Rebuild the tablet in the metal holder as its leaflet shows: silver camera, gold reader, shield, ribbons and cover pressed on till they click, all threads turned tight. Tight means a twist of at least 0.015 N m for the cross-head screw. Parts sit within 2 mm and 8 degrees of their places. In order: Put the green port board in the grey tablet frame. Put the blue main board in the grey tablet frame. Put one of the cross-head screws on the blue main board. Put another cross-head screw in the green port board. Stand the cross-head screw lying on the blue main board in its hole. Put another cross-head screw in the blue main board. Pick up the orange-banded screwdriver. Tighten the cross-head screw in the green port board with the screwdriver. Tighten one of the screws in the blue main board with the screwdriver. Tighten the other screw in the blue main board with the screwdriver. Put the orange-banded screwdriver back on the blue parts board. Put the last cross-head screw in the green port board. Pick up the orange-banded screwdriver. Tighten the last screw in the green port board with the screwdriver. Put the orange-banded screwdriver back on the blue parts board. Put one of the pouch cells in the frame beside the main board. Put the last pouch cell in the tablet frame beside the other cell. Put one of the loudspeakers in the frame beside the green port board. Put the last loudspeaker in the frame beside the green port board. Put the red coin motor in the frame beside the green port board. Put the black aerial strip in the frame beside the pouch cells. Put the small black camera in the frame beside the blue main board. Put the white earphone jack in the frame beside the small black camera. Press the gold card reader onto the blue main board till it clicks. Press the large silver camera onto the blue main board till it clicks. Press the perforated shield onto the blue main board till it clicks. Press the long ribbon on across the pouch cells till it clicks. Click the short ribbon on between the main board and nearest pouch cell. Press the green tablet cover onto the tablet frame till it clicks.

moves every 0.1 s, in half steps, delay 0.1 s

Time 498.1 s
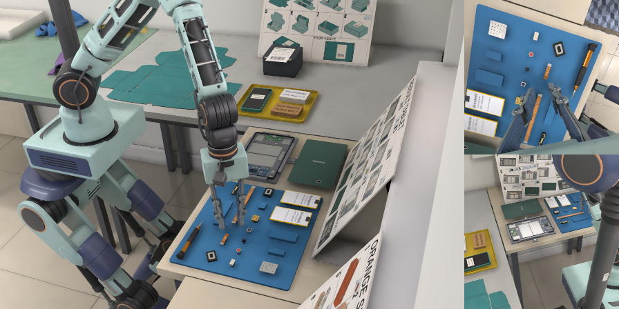C534 R486701480503600491403501476021e453578551

R496496505476450490500
R496498503482448491500
R497500501499448502500
R499502497514448511500
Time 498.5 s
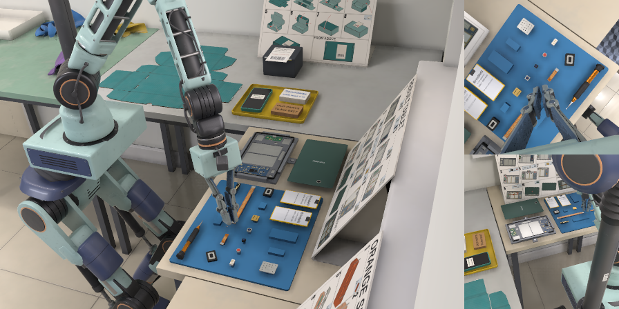C534 R485701481515597479419500441006e444570547

R499506497514446511500
R497506501505444504500
R496504505496446489500e464482460
R496504505491450478500
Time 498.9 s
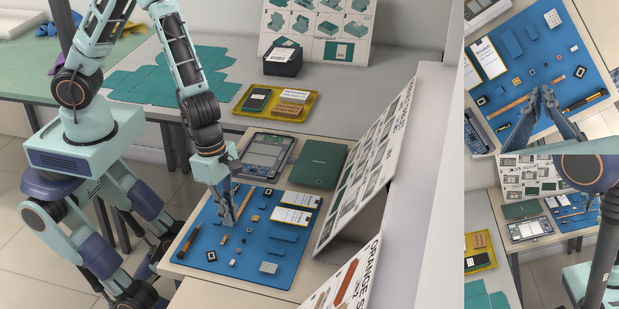C534 R485702481516598491450500413006e440569537

R495502502491462473500
R495500502493470474500
R495500502494476475500
R494502504494478475500
